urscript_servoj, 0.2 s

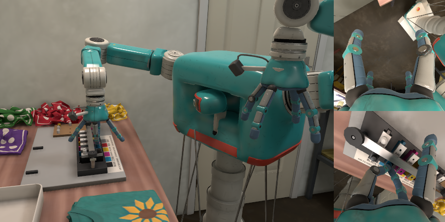R joints 86 69 -81 119 -86 78 11, 409 -243 91, 1 1 -100, -56 -83 -1, 0, tips 0 -5 123, 86 0 117, 0 5 123, -83 0 119. L joints 100 94 -61 124 -57 104 -32, 317 333 301, 1 1 -100, 0 -100 -1, 126, tips 0 73 123, 73 0 123, 0 -73 123, -73 0 123. Torso joints 380. Base. Camera 817 598 488, -62 -73 -30, -77 64 3
servoj([1.4987, 1.1964, -1.4219, 2.0718, -1.4976, 1.3643, 0.1972]) # right
rq_move(255) # right
set_thumb([0.000, -0.005, 0.123]) # right
set_index([0.086, 0.000, 0.117]) # right
set_middle([0.000, 0.005, 0.123]) # right
set_ring([-0.083, 0.000, 0.119]) # right
servoj([1.7496, 1.6489, -1.0711, 2.1693, -0.9915, 1.8109, -0.5643]) # left
rq_move(0) # left
set_thumb([0.000, 0.073, 0.123]) # left
set_index([0.073, 0.000, 0.123]) # left
set_middle([0.000, -0.073, 0.123]) # left
set_ring([-0.073, 0.000, 0.123]) # left
set_torso([0.380])
set_base([0.000, 0.000, 0.0000])

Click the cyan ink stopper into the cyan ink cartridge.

servoj([1.4943, 1.1860, -1.4287, 2.0650, -1.5085, 1.3658, 0.2002]) # right
set_thumb([0.000, -0.002, 0.121]) # right
set_index([0.088, 0.000, 0.115]) # right
set_middle([0.000, -0.001, 0.121]) # right
set_ring([-0.089, 0.000, 0.115]) # right
servoj([1.7492, 1.6478, -1.0715, 2.1682, -0.9922, 1.8110, -0.5646]) # left
